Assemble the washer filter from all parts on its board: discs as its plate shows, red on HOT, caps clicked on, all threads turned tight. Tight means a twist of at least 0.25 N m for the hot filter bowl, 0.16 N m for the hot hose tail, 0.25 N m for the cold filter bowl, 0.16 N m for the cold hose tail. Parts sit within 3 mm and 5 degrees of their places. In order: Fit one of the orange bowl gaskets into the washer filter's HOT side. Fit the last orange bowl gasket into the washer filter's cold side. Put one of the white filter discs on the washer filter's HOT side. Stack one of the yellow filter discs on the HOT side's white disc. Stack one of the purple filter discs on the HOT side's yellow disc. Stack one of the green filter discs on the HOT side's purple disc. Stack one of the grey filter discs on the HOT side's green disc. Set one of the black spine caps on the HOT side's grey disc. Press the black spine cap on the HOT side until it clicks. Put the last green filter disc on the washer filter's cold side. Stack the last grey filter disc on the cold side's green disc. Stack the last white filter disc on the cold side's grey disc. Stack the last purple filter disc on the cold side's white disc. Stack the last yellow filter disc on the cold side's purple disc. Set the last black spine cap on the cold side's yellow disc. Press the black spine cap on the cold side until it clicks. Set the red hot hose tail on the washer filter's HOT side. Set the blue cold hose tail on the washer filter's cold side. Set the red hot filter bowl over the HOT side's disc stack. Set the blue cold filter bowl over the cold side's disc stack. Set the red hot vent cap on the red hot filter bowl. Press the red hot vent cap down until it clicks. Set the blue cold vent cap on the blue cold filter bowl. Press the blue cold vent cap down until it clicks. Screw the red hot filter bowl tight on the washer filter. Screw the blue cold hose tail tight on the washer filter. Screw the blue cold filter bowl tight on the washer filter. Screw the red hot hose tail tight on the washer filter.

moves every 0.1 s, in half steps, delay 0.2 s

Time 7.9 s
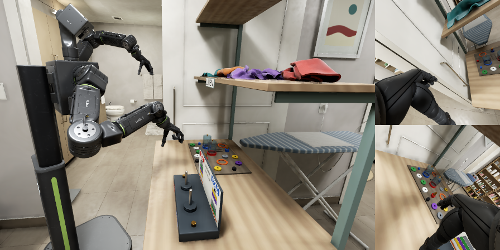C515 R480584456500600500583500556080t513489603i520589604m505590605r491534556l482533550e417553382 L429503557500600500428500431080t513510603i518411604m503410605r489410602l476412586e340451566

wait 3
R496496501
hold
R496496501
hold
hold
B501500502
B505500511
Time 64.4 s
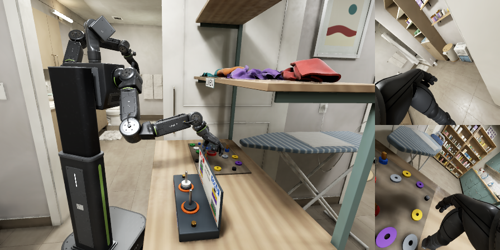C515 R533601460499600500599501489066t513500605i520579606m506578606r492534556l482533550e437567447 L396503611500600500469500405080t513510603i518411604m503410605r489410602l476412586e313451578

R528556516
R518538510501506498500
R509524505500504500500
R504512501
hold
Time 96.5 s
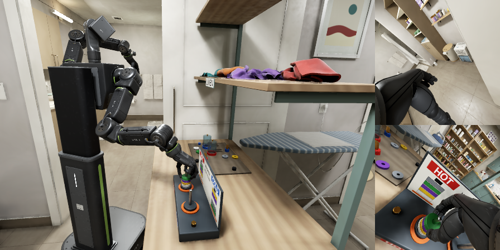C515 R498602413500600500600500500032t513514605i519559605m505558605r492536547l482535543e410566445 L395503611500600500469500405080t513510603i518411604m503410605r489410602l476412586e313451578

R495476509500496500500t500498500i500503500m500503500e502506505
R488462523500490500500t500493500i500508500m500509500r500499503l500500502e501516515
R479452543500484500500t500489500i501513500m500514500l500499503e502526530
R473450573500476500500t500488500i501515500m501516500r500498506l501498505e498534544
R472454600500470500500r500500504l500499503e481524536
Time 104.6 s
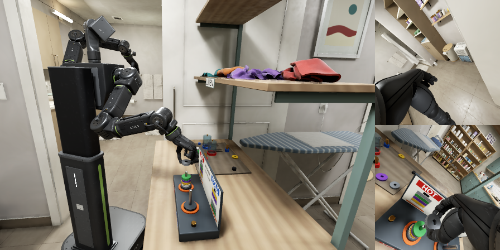C515 R498586413500600500600500500030t511516604i520558606m506559605r491536547l482535542e409559439 L395503611500600500469500405080t513510603i518411604m503410605r489410602l476412586e313451578

hold
R499500502
Rt503516497m499491497
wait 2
R500518500
R500538500
R500546500
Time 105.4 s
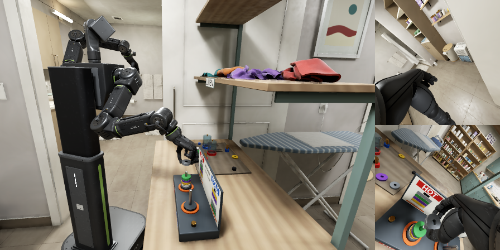C515 R498586413500600500600500500030t513515605i520558606m505558605r491536547l482535542e409559439 L395503611500600500469500405080t513510603i518411604m503410605r489410602l476412586e313451578

R498542499
R498532499
R497524501
R498520499e504512512
R498520499e507516515
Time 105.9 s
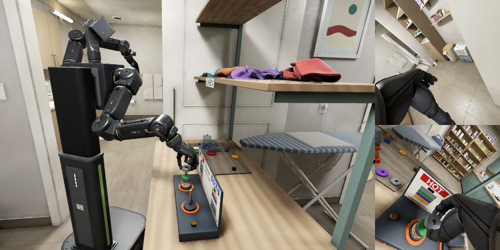C515 R498594413500600500600500501030t513515605i520558606m505558605r491536547l482535542e409562441 L395503611500600500469500405080t513510603i518411604m503410605r489410602l476412586e313451578

R498520499e507516515
R499522502t502520495i498490497
R499520502t501517496i498491497
R497518501
R497512501i499492498
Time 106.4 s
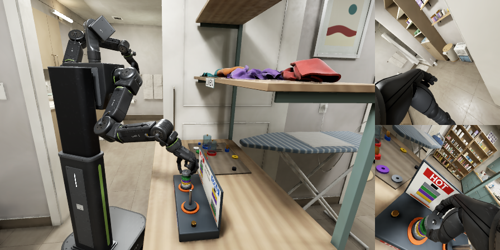C515 R499599413500600500600500500030t512515604i519558605m505558605r491536547l482535542e410564444 L396503611500600500469500405080t513510603i518411604m503410605r489410602l476412586e313451578

Rt502518496
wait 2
Rt501509499i500496499m500496499
Rt500499500i500499500m500499500
Ri500501500m500501500
R498498499t500498500i500502500m500502500
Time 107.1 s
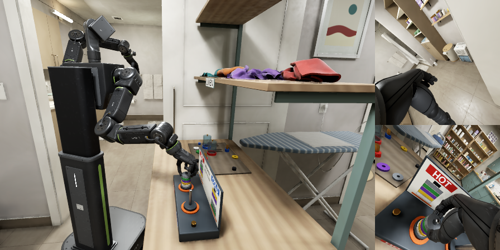C515 R498600413500600500600500500030t512515604i520558605m505558605r491536547l482535542e410565444 L395503611500600500469500405080t513510603i518411604m503410605r489410602l476412586e313451578

R498488499t500498500i500502500m500502500
R497474501t500498500i500503500m500503500
R501450503t501493500i500509500m500509500r500500502l500499503
R502430505500498500500t501492500i500512500m500512500r500499503
R513404513500494500500t501494500r500498506l501498505e506458460
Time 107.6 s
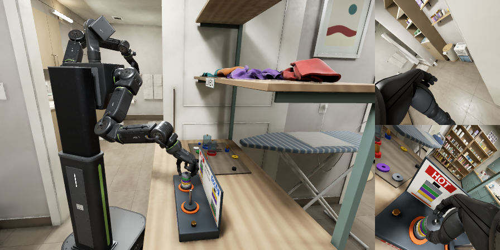C515 R498598413500600500600500500037t512512604i520562605m505562605r491536547l482535543e410564443 L395503611500600500469500405080t513510603i518411604m503410605r489410602l476412586e313451578

R524388523500488500500l501499502e512442447
R549390542500486500500r500500503e535442447
R571408556500486500500r500500502l500500501
R596442571502488501500r500500502l500499502
R611474577t500501500e593478481
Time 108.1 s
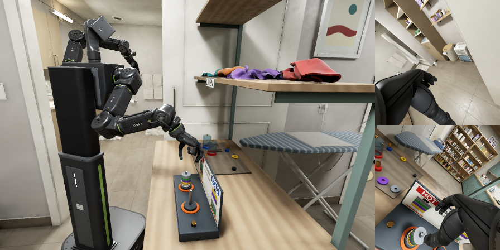C515 R503579418500600499600500506055t513505604i520573605m505573605r491534553l482533547e414555434 L395502611500600500469500405080t513510603i518411604m503410605r489410602l476412586e313451578

R617506578500500500500l500500501e595480488
R617526578501504498500r500500501l501500501
R613542577501508498500
R610552578501512498500
R607560577499514497500l500501501
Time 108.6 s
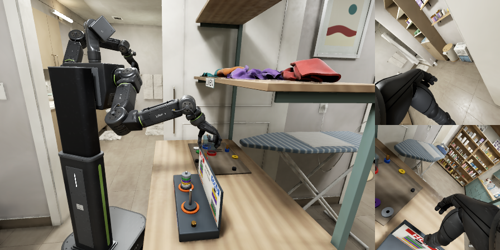C515 R525577433499600500600501509054t513505604i520573605m505573605r491534555l482532549e433552433 L396503611500600500469500405080t513510603i518411604m503410605r489410602l476412586e313451578

R604568578499518497500
R598574578499518497500
R593580579499520497500
R585586578499520497500
R577590577499522497500
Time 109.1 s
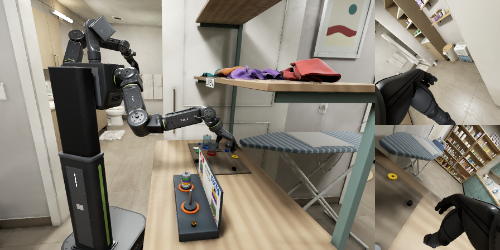C515 R547590448499600500600501498054t513506604i520573605m505573605r492534555l482533550e452556443 L396503611500600500469500405080t513510603i518411604m503410605r489410602l476412586e313451578

R561586568499520497500
R546578556499516497500
R527564539501512498500
R515550524
R504534512500504500500
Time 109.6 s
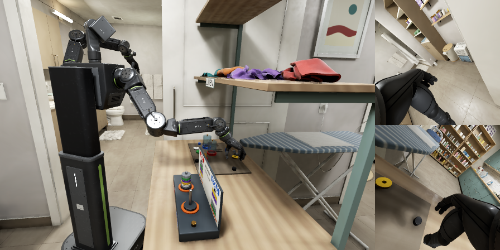C515 R560607462500600500599500485054t513506604i520573605m505573605r492534555l482533550e463561456 L396503612500600500469500405080t513510603i518411604m503410605r489410602l476412586e313451578

R501520504
hold
hold
R498500499
hold
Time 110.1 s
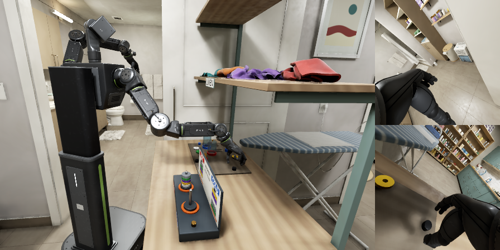C515 R562613464500600500598500483054t513506604i520573605m505573605r492534555l482533550e465562459 L396503611500600500469500405080t513510603i518411604m503410605r489410602l476412586e313451578

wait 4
R497496497
hold
hold
R496498499
hold
hold
R498500499t500506500i500495500m500494500
R496502499501500498500t500510500i500490500m500490500
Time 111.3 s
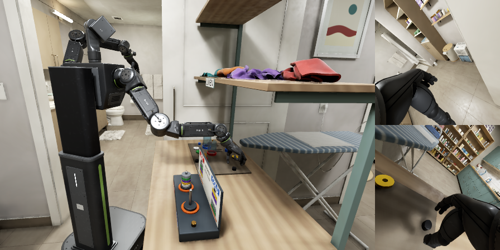C515 R562613464500600500598500483054t513506604i520573605m505573605r492534555l482533550e464562459 L396503611500600500469500405080t513510603i518411604m503410605r489410602l476412586e313451578

R496514499t500506500i500497500m500497499l500500499
R496526499t500501500i500499500m500499500l500499500
R498532499t500503500i500497500m500497500
R498532499t500507499i500495499m500495499r500500499l501500500
R498526499t500501500i500498500m500498500r500499500
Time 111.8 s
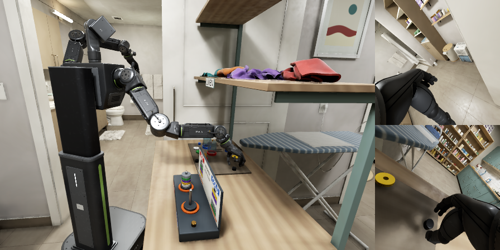C515 R561616464500600500598500483041t513512605i520567605m505567605r492534555l482532550e464563460 L396503611500600500469500405080t513510603i518411604m503410605r489410602l476412586e313451578

R498520499t500502500i500498500m500498500r500499500
Rt501509498i500495499m500495499r500500499l500500499
Rt500503500i500498500m500499500r500501500l499500500
R498500499t500499500i500501500l500500501
Rr500500501l500500501
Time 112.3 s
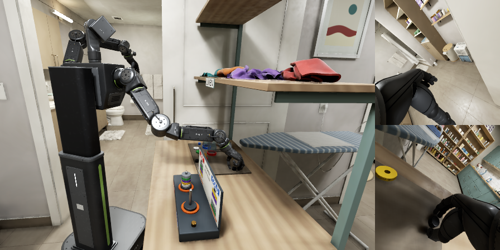C515 R562620464500600500598500483026t513521603i520560605m505560604r492534555l482533549e465564461 L396503611500600500469500405080t513510603i518411604m503410605r489410602l476412586e313451578

hold
hold
Rt500504500i500495500m500495500
Rt500510500i500489500m500490500
Rt500504500i500499500m500499500l500500499
Rt500500501i500499500m501499500
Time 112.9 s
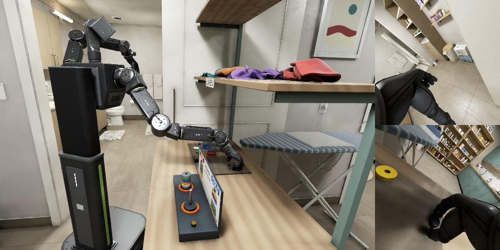C515 R562621464500600500598500483025t513520604i520558605m505558605r492534556l482533550e465564461 L396503611500600500469500405080t513510603i518411604m503410605r489410602l476412586e313451578

Rt500502500i500497500m501496500
Rt500504500i500496500m500495500l501500500
Ri500495500m500495500
Rt500505499i500498500m500498499
R496492499t501511497i499496499m500495498r500500498l500500498
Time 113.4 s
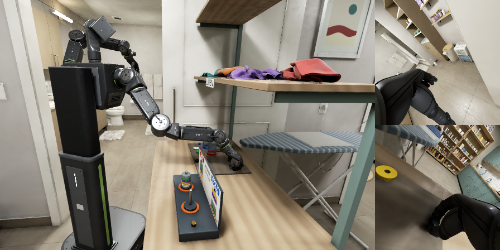C515 R562621464500600500598500483017t513524605i520554605m505554605r492534556l482533550e465564461 L396503611500600500469500405080t513510603i518411604m503410605r489410602l476412586e313451578

R494484498t501518494i499493497m499492496
R485470499500498500500r500500497
R472454501500494500500i499492497m499491496l501500498
R448440503500488500500r500500498
R423430503500482500500r500500498l501501498
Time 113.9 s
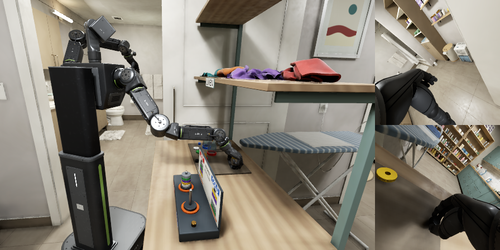C515 R560617464500600500599500484014t513527604i520553605m505553605r492534553l482533548e463564459 L396503611500600500469500405080t513510603i518411604m503410605r489410602l476412586e313451578

R400426501500478500500r500500498l500500498
R384424498500476500500
R375428495502476501500r500500498l500500498
R369432488501476503500e390478432
R367436480501478503500e384470437
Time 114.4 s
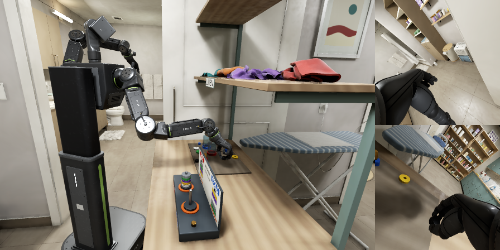C515 R542603464501600500600499497013t513527604i520553605m504553605r492533550l482533545e445564447 L395503611500600500469500405080t513510603i518411604m503410605r489410602l476412586e313451578

R366438471501478503500r500501498l500501499
R368442461501482503500
R372446449501484503500
R379452435e376474487
R386458418e380476497
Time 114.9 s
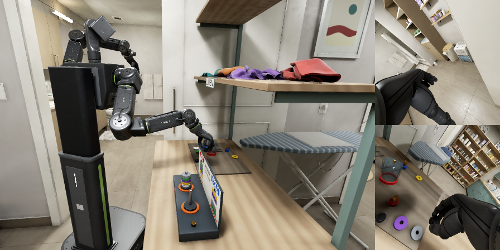C515 R516591459500600500599500511013t513527604i520553605m504553605r492534548l482534543e422557436 L396503611500600500469500405080t513510603i518411604m503410605r489410602l476412586e313451578

R401466400e392472501
R418474383500504500500e414478504
R441484370500510500500e448502516
R463494362500514500500t500516495i499492498r500501499l500501499e484530528
R483502367500516500500e517546531
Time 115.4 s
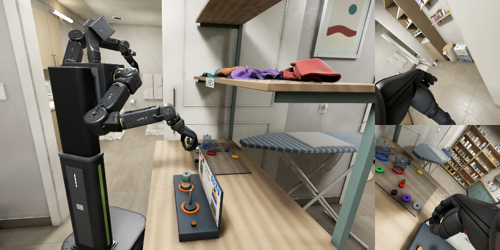C515 R498584439501600500599499511013t513527604i520553605m504553605r492534548l482534543e402553436 L395503611500600500469500405080t513510603i518411604m503410605r489410602l476412586e313451578

R498508383500516500500e541550529
R507512407499514502500e546540520
R509514431499512502500
R507512454t502514495m501492497r499501500
R505510472i498493498
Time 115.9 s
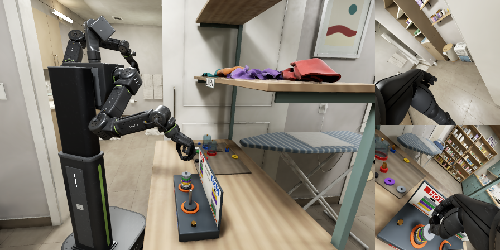C515 R497586417500600501600500502013t511527604i520552605m504553605r492535547l482535542e407561441 L396503611500600500469500405080t513510603i518411604m503410605r489410602l476412586e313451578

Rt502513496m501493498
Ri498494498
Ri499494498
R500500500t502513496
hold
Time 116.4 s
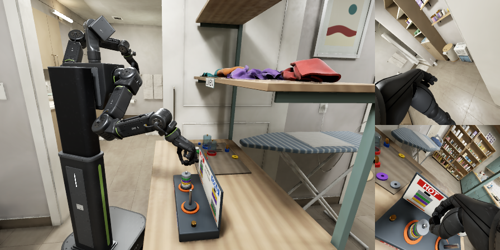C515 R497587413500600500600500500014t512526604i519553605m506554605r491536547l482535542e409561440 L395503611500600500469500405080t513510603i518411604m503410605r489410602l476412586e313451578

Rt502512496m499493497
hold
hold
Rt501513496
R499500502t501515495i499493498m500492497
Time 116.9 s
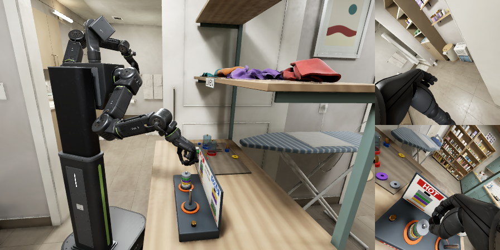C515 R498587413500600500600500500014t513526604i520553605m505553605r491536547l482535542e409561441 L395503611500600500469500405080t513510603i518411604m503410605r489410602l476412586e313451578

Rt501516495
hold
hold
R498518499t502515495
R498534499t502514496
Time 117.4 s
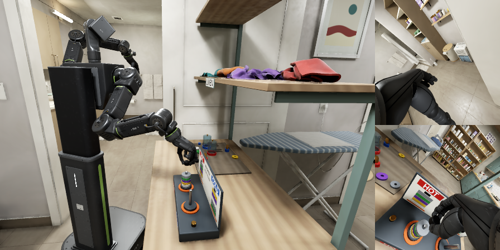C515 R498587414500600500600500500014t512527604i520553605m505553605r491536547l482535542e409561441 L395503611500600500469500405080t513510603i518411604m503410605r489410602l476412586e313451578

R498540499t502513496e502522520
R498534499m500493497e505524521
R497528501t501513496i499494498
R497522501t501512496
R497520501
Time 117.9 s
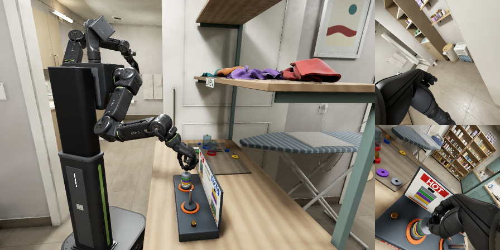C515 R498594413500600500600500500014t513526604i520553605m506553605r491536547l482535542e410565444 L395503611500600500469500405080t513510603i518411604m503410605r489410602l476412586e313451578

R498518499
R498514499t501513496
Rt502516495i498493498m499492498
Ri498492497m499492497
Rt502517494
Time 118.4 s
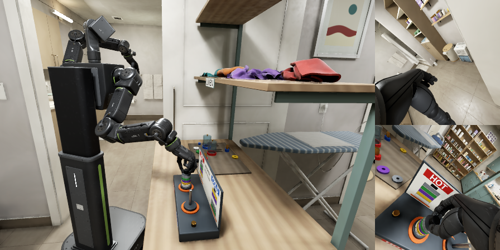C515 R498597413500600500600500500014t513526604i520552605m506553605r491536547l482535542e410566445 L395502611500600500469500405080t513510603i518411604m503410605r489410602l476412586e313451578

Rt502516495
hold
Rt501508498i500496499m500496499
Rt500501500i500500501m500500501
Rt500499500i500501500m500501500
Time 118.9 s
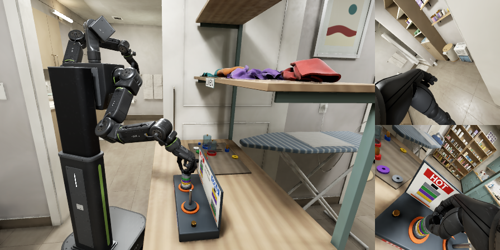C515 R498597413500600500600500500014t512526604i520552605m505553605r491536547l482535542e410566445 L395503611500600500469500405080t513510603i518411604m503410605r489410602l476412586e313451578

Rt500499500i500502500m500502500
R498494499t500498499i500502499m500502499
R498482499t500498500i500503500m500503500
R501470498t500494500i500506500m500506500r500500501l500499503
R506466500m500505500r500498505
